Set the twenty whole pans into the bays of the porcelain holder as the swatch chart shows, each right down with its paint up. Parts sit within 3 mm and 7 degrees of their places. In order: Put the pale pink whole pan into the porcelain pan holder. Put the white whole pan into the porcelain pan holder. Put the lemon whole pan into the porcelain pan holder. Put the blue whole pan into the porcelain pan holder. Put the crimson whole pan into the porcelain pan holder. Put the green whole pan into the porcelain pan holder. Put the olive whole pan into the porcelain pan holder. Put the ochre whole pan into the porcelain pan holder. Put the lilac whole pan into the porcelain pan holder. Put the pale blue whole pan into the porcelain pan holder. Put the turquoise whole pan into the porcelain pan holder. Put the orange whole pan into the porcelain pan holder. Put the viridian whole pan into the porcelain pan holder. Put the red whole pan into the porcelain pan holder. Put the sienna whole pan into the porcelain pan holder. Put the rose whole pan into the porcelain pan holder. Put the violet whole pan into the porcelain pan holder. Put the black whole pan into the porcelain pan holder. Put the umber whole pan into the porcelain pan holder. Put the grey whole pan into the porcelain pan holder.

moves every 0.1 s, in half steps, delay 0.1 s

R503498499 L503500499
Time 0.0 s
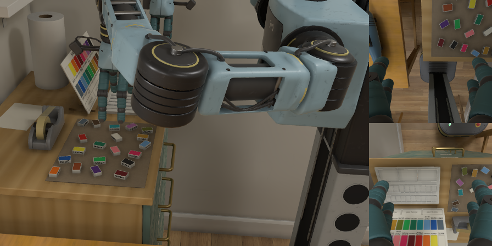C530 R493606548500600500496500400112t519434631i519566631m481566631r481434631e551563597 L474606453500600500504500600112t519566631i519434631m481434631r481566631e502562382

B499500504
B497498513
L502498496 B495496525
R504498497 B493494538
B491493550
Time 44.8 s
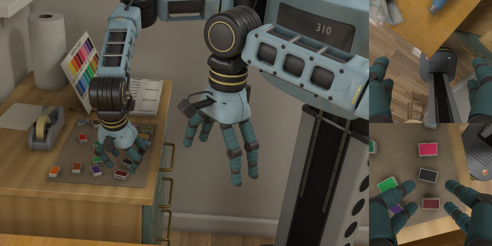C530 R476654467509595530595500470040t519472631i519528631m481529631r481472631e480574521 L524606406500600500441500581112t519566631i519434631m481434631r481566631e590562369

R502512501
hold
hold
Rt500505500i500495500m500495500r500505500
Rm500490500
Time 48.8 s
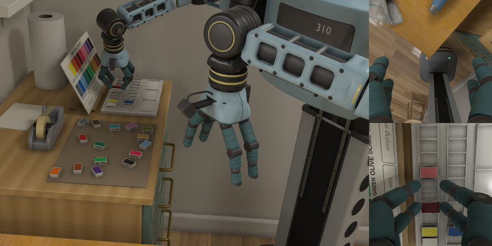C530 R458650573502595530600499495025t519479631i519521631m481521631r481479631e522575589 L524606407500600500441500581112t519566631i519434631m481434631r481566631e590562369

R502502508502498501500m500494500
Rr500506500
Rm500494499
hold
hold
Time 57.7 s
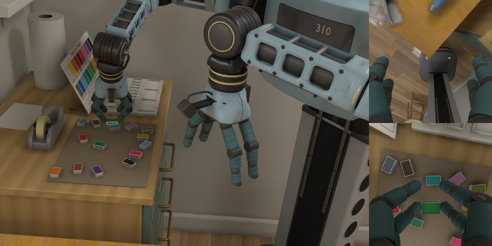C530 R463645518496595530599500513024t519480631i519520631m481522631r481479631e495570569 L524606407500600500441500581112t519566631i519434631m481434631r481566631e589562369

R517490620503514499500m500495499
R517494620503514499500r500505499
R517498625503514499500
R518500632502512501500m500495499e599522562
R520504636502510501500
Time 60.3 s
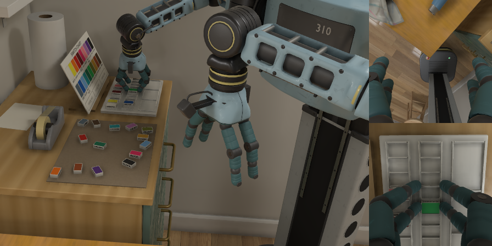C530 R471654579501595531600500496024t519480631i519520631m481521631r481479631e535576593 L524606407500600500441500581112t519566631i519434631m481434631r481566631e589562369

hold
Rt500494500i500506500m500499498r500501498
Rt500492500i500508500m500502498r500498498
Rm500504499r500497498
Rm500504500r500496499
Rm500505501r500495501
Rm500504501
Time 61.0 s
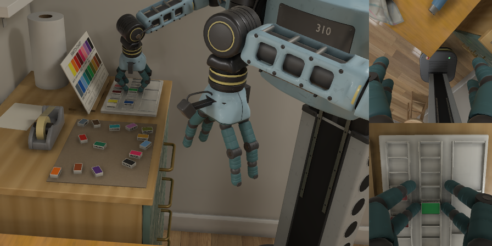C530 R471655579501595531600500496040t519472631i519528631m481525630r481475629e535576593 L524606407500600500441500581112t519566631i519434631m481434631r481566631e589562369

Rm500503501
R503490499r500498501
R503478499
R504462493
R507448483500498500500e511504501
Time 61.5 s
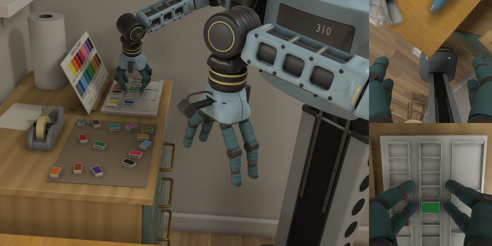C530 R471653579501595531600500496040t519472631i519528631m481528631r481472631e536576593 L524606407500600500441500581112t519566631i519434631m481434631r481566631e589562369

R517444452500494500500
R525448418500490500500
R533466388501484498500
R534486373501482498500e449500489
R536502365499482497500
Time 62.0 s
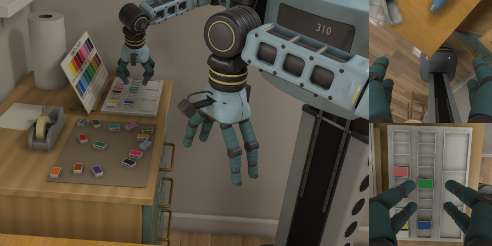C530 R474643565499595531600500502040t519472631i519528631m481528631r481471631e534576593 L524606407500600500441500581112t519566631i519434631m481434631r481566631e589562369

R535508362498482499500
R535512362498482499500
R536514365498482499500
R535516371498484499500
R533518384498486499500
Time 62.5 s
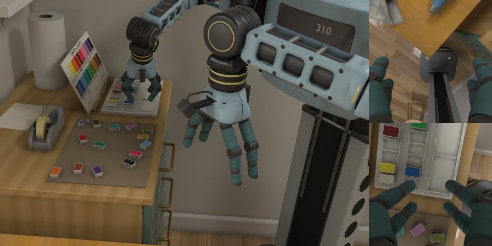C530 R481645537495595531599500515040t519472631i519528631m481528631r481471631e514574585 L524606407500600500441500581112t519566631i519434631m481434631r481566631e589562369

R526520405498488499500
R521520432498490499500
R513514459
R509508480498496499500
hold
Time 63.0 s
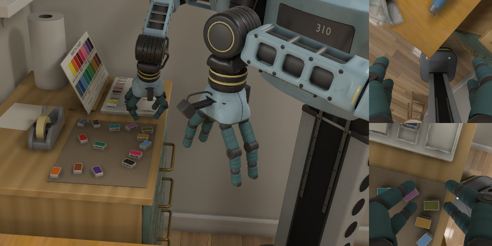C530 R485649521493595531597500522040t519472631i519528631m481528631r481471631e501572576 L524606407500600500441500581112t519566631i519434631m481434631r481566631e589562369

hold
hold
hold
R503508499
R503520499
R504530497
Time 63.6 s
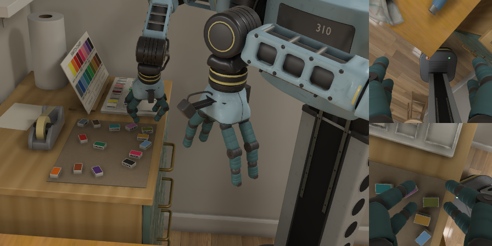C530 R485650521493595530597500523040t519472631i519528631m481528631r481471631e501572575 L524606407500600500441500581112t519566631i519434631m481434631r481566631e589562369

R501534498
R501530498499500502500
R503524499
hold
hold
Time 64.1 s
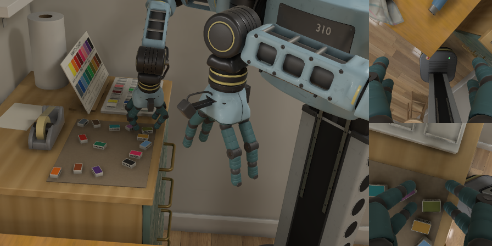C530 R485656520493595530597500523040t519472631i519528631m481528631r481471631e499573573 L524606407500600500441500581112t519566631i519434631m481434631r481566631e589562369

hold
Rt500505500i500495500m500495500r500505500
hold
Rt500505500i500495500m500495500r500505500
Rt500505500i500495500m500495500r500505500
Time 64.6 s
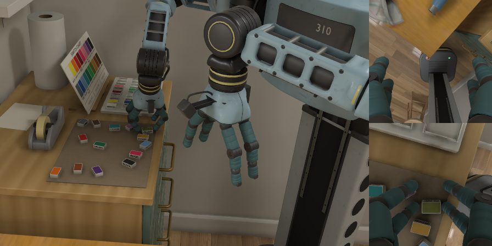C530 R485657520493595530597500523031t519476631i519524631m481524631r481476631e499573573 L524606407500600500441500581112t519566631i519434631m481434631r481566631e589562369

Rt500505500i500495500m500495500r500505500
Rt500501500i500498500m500498500r500502500
Rt500503499i500494498m500493498r500507498
Rt500506498i500489496m500487496r500513496
Rt500509497i500486495m500484494r500516494
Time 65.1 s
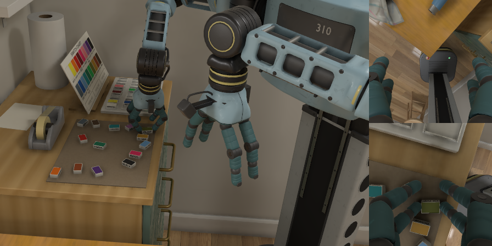C530 R485657520493595530597500523018t519482630i519517630m481521631r481479631e499573573 L524606407500600500441500581112t519566631i519434631m481434631r481566631e589562369

hold
R502496501t500502499i500496498m500486495r500514495
R503480504t500494502i500510504m500498500r500502500
R501464512500502500500t500491503i500513505m500500501r500501501
R494456540500506500500
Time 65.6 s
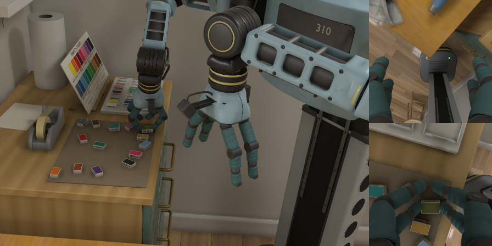C530 R485654521493595529597500523015t519483630i519514629m481522631r481478631e500573575 L524606407500600500441500581112t519566631i519434631m481434631r481566631e589562369

R487456570500508500500r500502500
R480460601502510501500e600512572
R477466619502510501500m500497499e616520571
R476470630502512501500
R476474634500512500500r500503499
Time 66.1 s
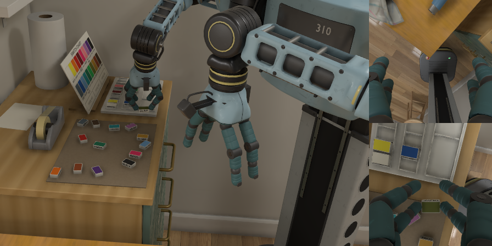C530 R480646540495595530599500516024t519479631i519520631m481522632r481478632e520575589 L524606407500600500441500581112t519566631i519434631m481434631r481566631e589562369

R475476636502514501500m500497499
R474480638502514501500m500496499e586508521
R472486637502518501500
R472496637502522501500r500503499
R473514626502520501500m500496498e529502504
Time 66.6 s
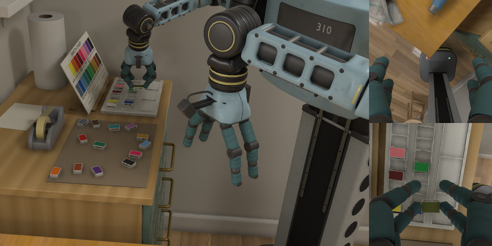C530 R475643568499596530600500505024t519479631i519520631m481522632r481478632e538576594 L524606407500600500441500581112t519566631i519434631m481434631r481566631e589562369

R476528609504516502500r500504498e511502501
R483538579504512502500e500504500
R490540549m500496499e492506498
R496530525502504501500e494504499
Rr500505499e494500499
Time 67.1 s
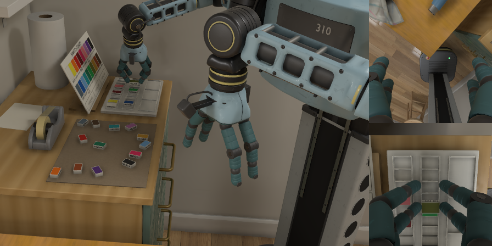C530 R471650584501595531600500496024t519479631i519520631m481521631r481479631e539577594 L524606407500600500441500581112t519566631i519434631m481434631r481566631e589562369

Rm500495499
hold
hold
R503504499
R504508497
R504512497m500494499
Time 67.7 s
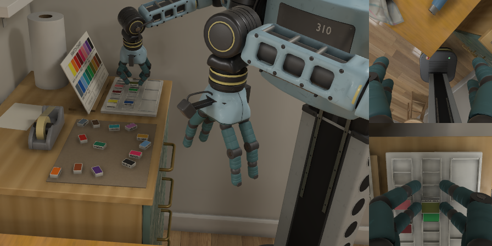C530 R471651584501595531600500496024t519479631i519520631m481521631r481479631e539577594 L524606407500600500441500581112t519566631i519434631m481434631r481566631e589562369

R503514499r500506499
R503514499
R503512499
R503508499m500494499
hold
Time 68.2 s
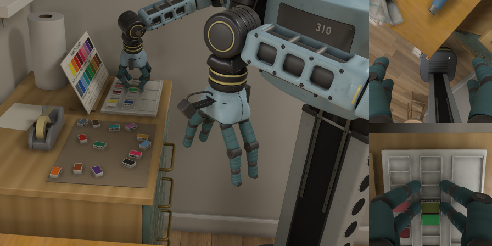C530 R471654584501595531600500496024t519479631i519520631m481521631r481479631e538577594 L524606407500600500441500581112t519566631i519434631m481434631r481566631e589562369

Rr500506499
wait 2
R502498501
Rr500507499
Rr500507498
R503500499
Rt500493500i500507500m500501499r500499499
Rm500502499r500498499
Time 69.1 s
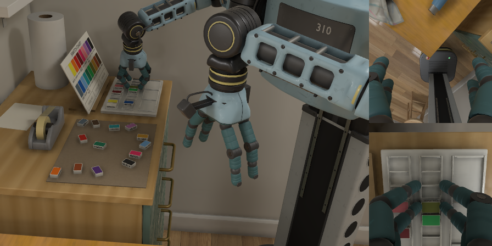C530 R471654584501595531600500496027t519478631i519521631m481521631r481479631e538577594 L524606407500600500441500581112t519566631i519434631m481434631r481566631e589562369

Rm500503499r500497499
Ri500503500m500503499r500497499
Rm500504500r500496500
hold
R502494501m500503501r500497501
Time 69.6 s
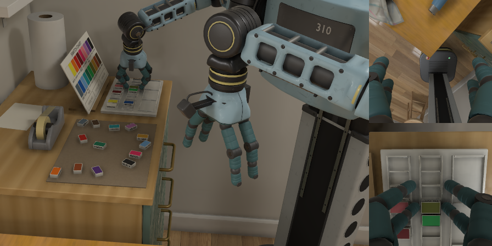C530 R471654584501595531600500496038t519473631i519527631m481526630r481474630e538577594 L524606407500600500441500581112t519566631i519434631m481434631r481566631e589562369

R502488501
R504478497
R506466485
R509460462500502500500t500499500i500502500m500501500r500499500
R516460427e488500498
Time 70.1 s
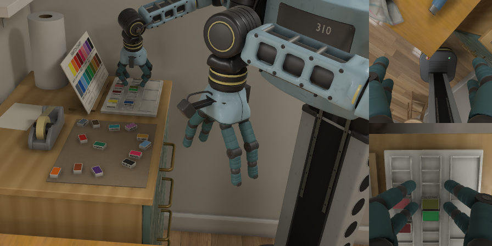C530 R471650582501595531600500496038t519472631i519527631m481528631r481473631e539576594 L524606407500600500441500581112t519566631i519434631m481434631r481566631e589562369

R520466395e469500495
R524472374e454506489
R527478365501502498500
R528484363
R528492363
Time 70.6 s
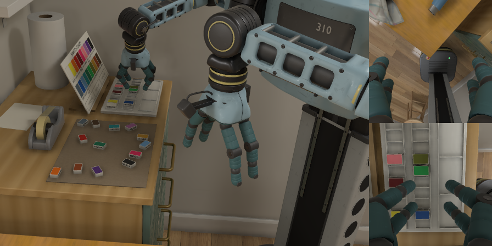C530 R475645558501595531600500495041t519472631i519529631m481528631r481472631e529576592 L524606407500600500441500581112t519566631i519434631m481434631r481566631e589562369

R527500360498502499500
R529506357498504499500
R527510356
R528514358
R527516365
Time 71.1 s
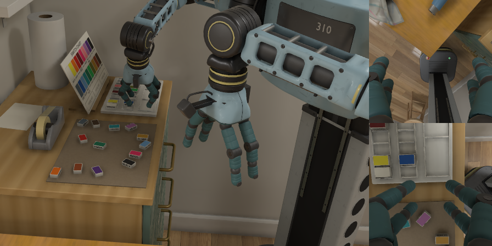C530 R480646529502595532600500493041t519472631i519529631m481528631r481472631e506572580 L524606407500600500441500581112t519566631i519434631m481434631r481566631e589562369

R525518382
R520520407498502499500
R516518436
R511512463
hold
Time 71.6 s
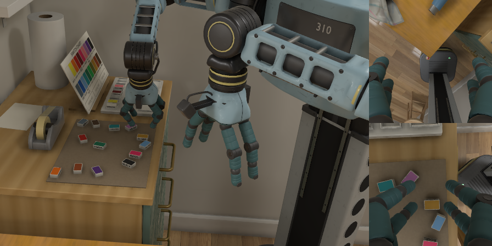C530 R484650511503595532600500492041t519472631i519529631m481528631r481472631e492570565 L524606406500600500441500581112t519566631i519434631m481434631r481566631e589562369

R503502495
hold
hold
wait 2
R502508501500496500500
R501518503499494502500
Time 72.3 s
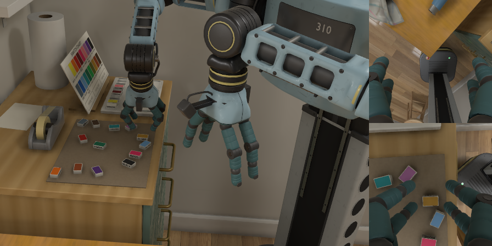C530 R484650510503595531600500493041t519472631i519529631m481528631r481472631e491570564 L524606407500600500441500581112t519566631i519434631m481434631r481566631e589562369

R501528503e492500489
R501532503
R500528500
R502520501
hold
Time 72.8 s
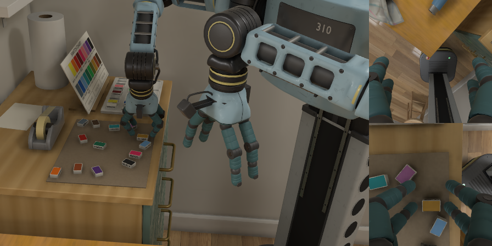C530 R484656511501595531600500495041t519472631i519529631m481528631r481472631e490571563 L524606407500600500441500581112t519566631i519434631m481434631r481566631e589562369

hold
hold
R503500499t500505500i500495500m500495500r500505500
hold
Rt500505500i500495500m500495500r500505500
Rt500505500i500495500m500495500r500505500
